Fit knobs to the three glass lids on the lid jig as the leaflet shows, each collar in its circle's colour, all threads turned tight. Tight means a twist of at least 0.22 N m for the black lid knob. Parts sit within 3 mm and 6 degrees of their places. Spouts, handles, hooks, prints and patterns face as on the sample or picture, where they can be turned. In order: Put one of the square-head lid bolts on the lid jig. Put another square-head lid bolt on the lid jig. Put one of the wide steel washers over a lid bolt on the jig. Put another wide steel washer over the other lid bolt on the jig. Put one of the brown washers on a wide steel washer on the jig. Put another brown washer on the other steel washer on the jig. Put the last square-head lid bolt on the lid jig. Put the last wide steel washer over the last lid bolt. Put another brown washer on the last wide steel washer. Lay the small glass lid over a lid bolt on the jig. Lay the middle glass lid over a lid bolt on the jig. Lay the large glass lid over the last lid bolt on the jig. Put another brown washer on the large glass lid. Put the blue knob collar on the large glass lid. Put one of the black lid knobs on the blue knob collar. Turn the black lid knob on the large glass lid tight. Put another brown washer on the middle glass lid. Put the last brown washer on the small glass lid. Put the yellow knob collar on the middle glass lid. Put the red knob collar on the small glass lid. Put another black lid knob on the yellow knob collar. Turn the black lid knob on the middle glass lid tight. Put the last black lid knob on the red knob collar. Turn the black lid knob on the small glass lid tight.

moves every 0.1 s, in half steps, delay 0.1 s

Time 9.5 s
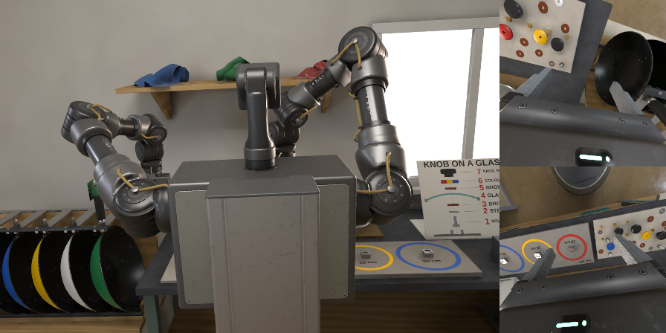C515 R519610541500600500400500501110e570504521 L413627586500600500400500501110e384541534

hold
R500496500 L500496500
R500484500e500486500 L500484500e500486500
R500470500e500468500 L500468500e500468500
R501454498e500456500 L500454500e500454500
R501446498e502450497 L501446498e501450498
R501444498e503450495 L501444498e501450498
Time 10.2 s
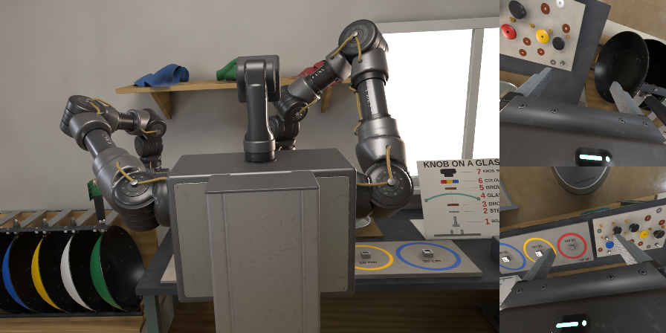C515 R519603541500600500400500501110e570496521 L413621586500600500400500501110e384533534

R500452500e501454498 L500450500e500454500
R500456500e500456500 L500456500e500456500
R500456500e499456502 L500458500e500456500
R500456500e500454500 L500456500e500454500
R500454500e500454500 L500454500e500454500
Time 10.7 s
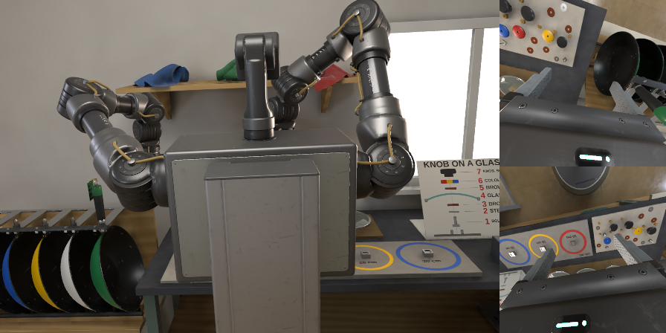C515 R519591541500600500400500501110e570484520 L413608586500600500400500501110e384522534

R500454500e500454500 L500452500e500454500
R501454498e500456500 L501454498e500456500
R500458500e499456502 L500458500e500456500
R500470500e495462509 L500470500e498464503
R500484500e495476509 L500484500e498478503
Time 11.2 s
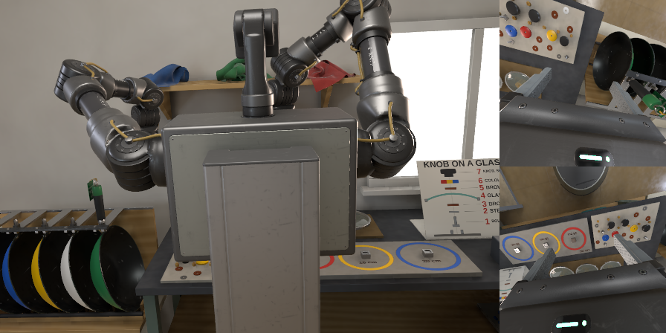C515 R519581541500600500400500501110e570475520 L413598586500600500400500501110e384513534

hold
hold
hold
hold
hold
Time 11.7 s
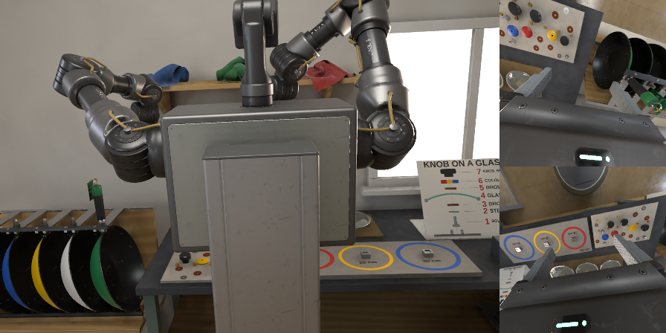C515 R519579541500600500400500501110e569472521 L413596586500600500400500501110e384510534

R500504500500500500460 L503498502502508501460
R502508501500502500460 L507498504504518505460
R502514504500504500460 L514496508505532508460
R504516505500504500460 L517494510506542510460
R504522505500506500460 L523492512509554512460
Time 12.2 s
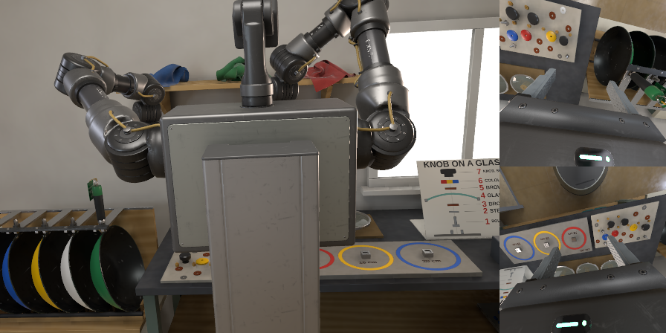C515 R519581542500600500400500503073e569474523 L415596587497600503401496516082e386508535

R504526505500506500462 L527492514512562514460e524478503
R504528505500506500500 L527492516512566514460e524478503
R504530505500506500500 L529492517511568516460e522478502
R505528508500508500500 L529492517511568516469e512492503
R506530506500508500500 L530492516511568516500e502502504
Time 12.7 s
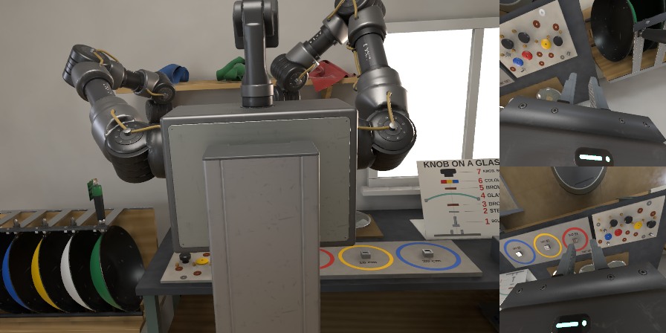C515 R520587543500600500400500507028e568477527 L421594591490598515421483560017e391504536

R505528508502506501500 L529492517512568514500e502502501
R504528505500506500500 L529490517512568514500
R504528505500506500500 L532490517511570516500
R504528505500508500500 L535490516511568516500e495506501
R503530507500508500500 L535492516512566519500e497510505
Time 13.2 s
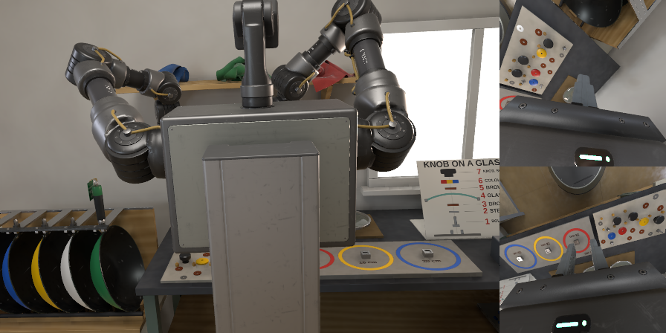C515 R522594544500600500401500513028e567482531 L428592595490595531471468590000e392504536

R505530508500506500500 L530492516512566523500
R503528507500506500500 L529492517512564530500
R506528506502506501500e506526522 L529490517512560535500
R506528506502508501500e508532526 L530490516511558537500e531494514
R506528506500508500500e508534526 L530488516512558538500e524504514
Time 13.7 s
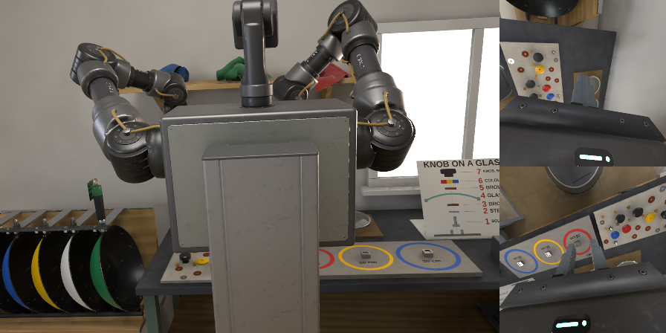C515 R522602546500600500402500519028e567487536 L436590599491589545530459586000e396503538

R503530507500506500500 L532490517512560538500
R503530507500506500500 L529490517511560537500
R503528507500506500500 L529490517511560537500
R504528505500508500500e506532522 L530490516513560536500
R506528506e509538524 L534490513513560536500
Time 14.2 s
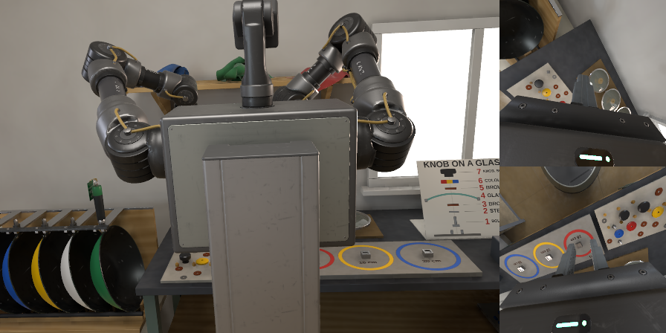C515 R524609548500600500403500525028e568495542 L444588603490581558579470554000e401503541

R506530506500506500500e510538522 L533490515512558538500
R503526507500506500500e506530517 L530492513511552532500
R502520504500506500500 L526492511510544527500
R501514503 L518494509507532520500
R502512501500504500500 L513496505505524515500
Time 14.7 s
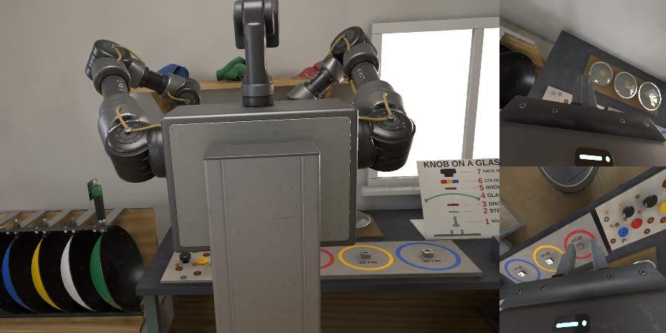C515 R525616549500600500405500530028e570503547 L451585607498572569599493510000e403502541

hold
L503498499501504503500
hold
hold
hold
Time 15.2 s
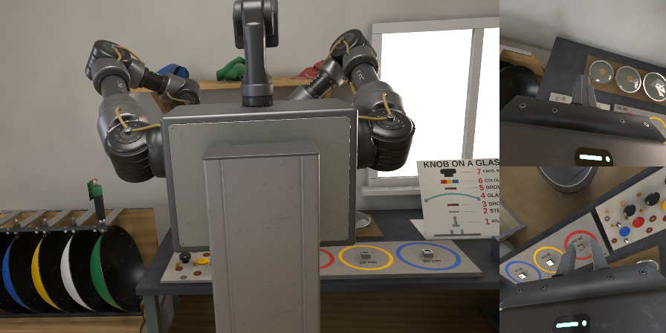C515 R525617549500600500405500532028e570504547 L453585607500571571600500499000e403503542

B499500504
B495500514
B490500529
R495498497 L495498497 B485499545
R494496494503498499500 L492498493 B480499558
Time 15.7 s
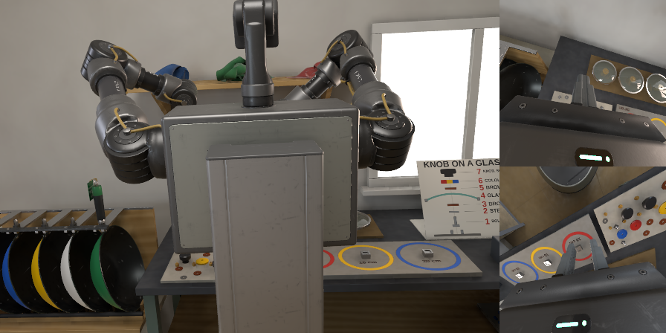C515 R521618549500600499404500528028e566504548 L447585604497571570600500503000e400503536

L492498493 B477499567
R498498496 L497498493 B475498571
B475498574
L503498499 B475498571
B477499564
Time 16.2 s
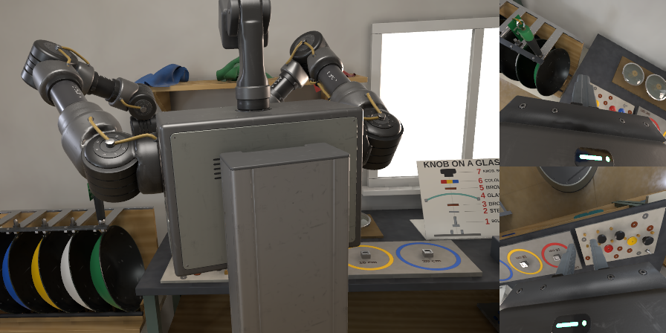C515 R496617538500600501400500503028e539504549 L410585573480571568596500528000e381503496

B480499557
B485499546
B489499532
L503502507 B494500517
R504502505 L505502508 B498500507
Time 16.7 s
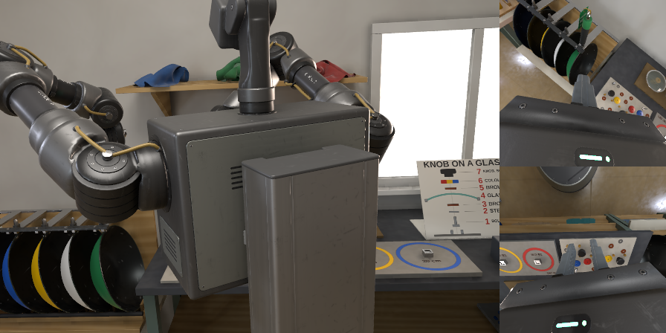C515 R479617525500600501401500483028e520504544 L389585543468571563589500545000e375503462

B500500511
B500500523
B501500536
R494498494 L493500491 B500500546
R494498494 L492500493 B500500555
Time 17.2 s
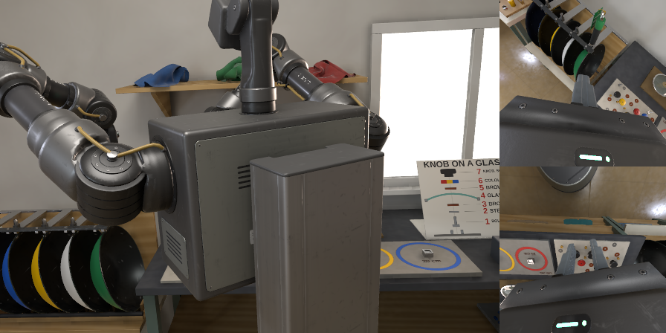C515 R474617524499600500403499477028e512504545 L382585536463571560586501551000e373503454

B500500563
L501498498 B500500569
B500500575
B500500577
R498498496 B500500579
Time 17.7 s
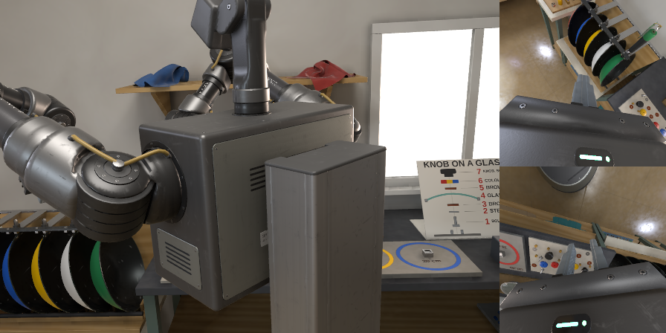C515 R450617513499600500411500454028e483504543 L358585502450571550571500570000e370503420

B500500581
B500500578
R502500501 B500500574
B500500568
B500500562
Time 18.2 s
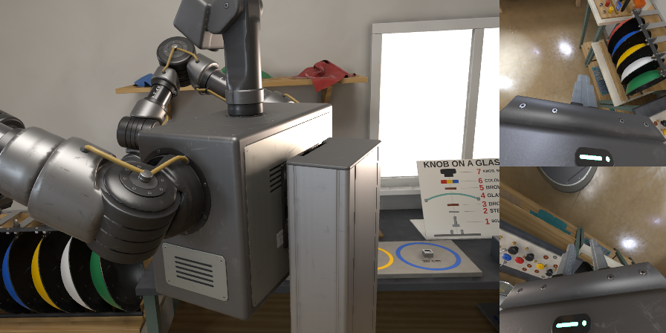C515 R427617492500600500428500431028e450504531 L342585457438571534548500588000e376503382

B500500551
L501500503 B500500542
R502500504 B500500532
L501500505 B500500521
hold
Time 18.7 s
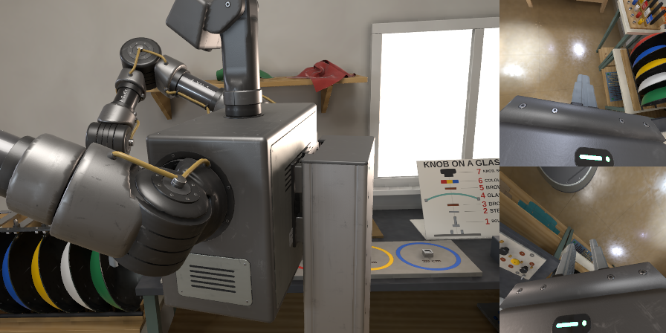C515 R415617477499600500441500419028e431504519 L338585426433571522532500595000e386503359

L501498505 B502500498
R501500503 B505500487
B509500477
R500502504 L497502505 B513499467
R500502504498502499500 B516499458
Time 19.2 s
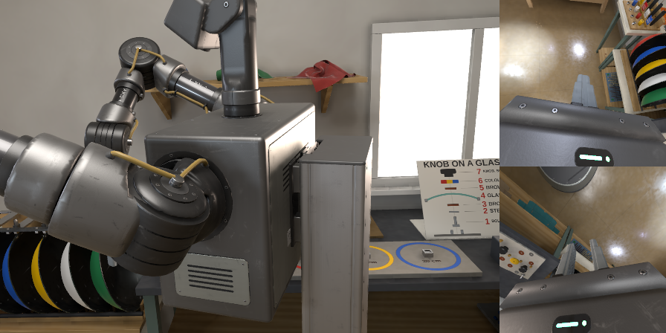C515 R415617479499600500440500420028e431504521 L337585430433571524533500594000e383503362

L499502506500502500500 B519499451
R501500503 B523499443
L501500503 B525498437
B527498430
R501500503 B530498426
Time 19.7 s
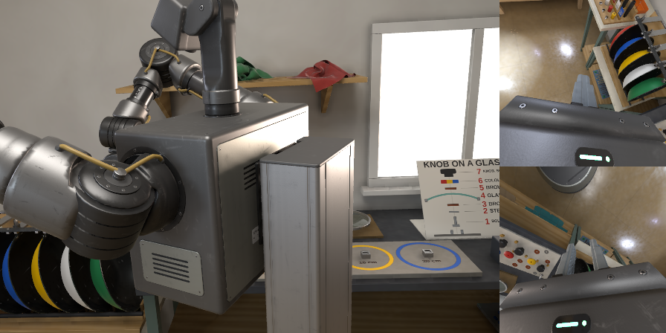C515 R418617500500600500425500434028e442504539 L332585467439570537552500586000e363503391

B531498424
B532497420
B532497418
L503498502 B532497419
B531497421
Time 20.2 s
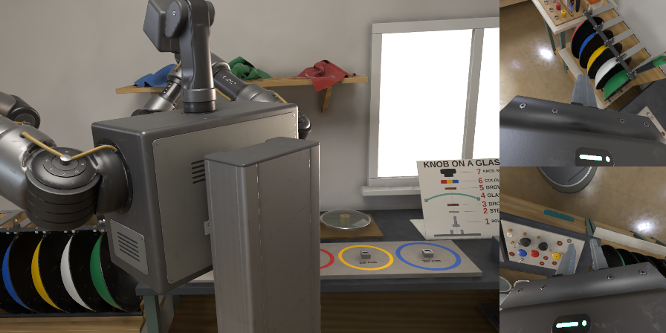C515 R429617531500600500409500459028e464504560 L337585524453571553574500567000e345503442

B531497421
B530497426
B528498431
B526498438
L500498496 B523498442
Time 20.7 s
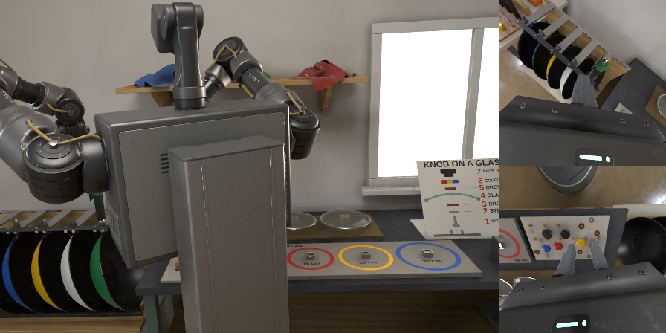C515 R448617555499600500401499486028e489504573 L358585575469571564590500543000e342503493

B520498449
L500498496 B516499458
B513499467
R498498496 L496498495 B509499475
B505499484
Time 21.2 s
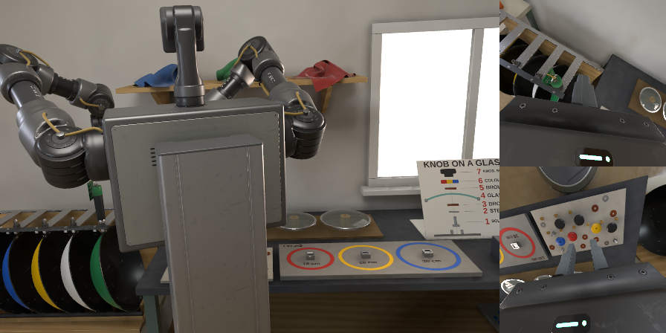C515 R463617568499600500400499503028e507504578 L378585603481571568596500527000e348503525

L496498495
hold
hold
R498500499
hold
